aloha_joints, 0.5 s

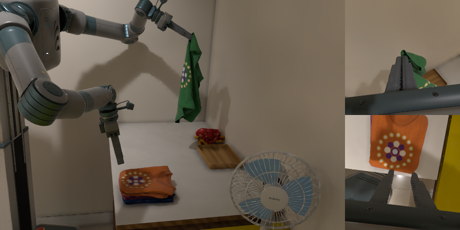R joints 53 51 -89 128 42 -79 67, 456 -222 962, 22 3 -97, 24 -97 2, 41. L joints 70 49 -51 127 34 -91 47, 705 277 1396, 88 3 -47, -7 -98 -20, 2. Torso joints 937. Base. Camera 670 -1388 1539, -2 95 -32, 100 3 5
[1.220, 0.862, -0.892, 2.214, 0.599, -1.584, 0.824, 0.02, 0.924, 0.888, -1.549, 2.234, 0.732, -1.379, 1.172, 0.32, 0.937, 0.000, 0.000, 0.000]

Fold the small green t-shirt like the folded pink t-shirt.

[1.220, 0.861, -0.893, 2.216, 0.598, -1.587, 0.826, 0.00, 0.924, 0.888, -1.549, 2.234, 0.732, -1.379, 1.173, 0.32, 0.937, 0.000, 0.000, 0.000]
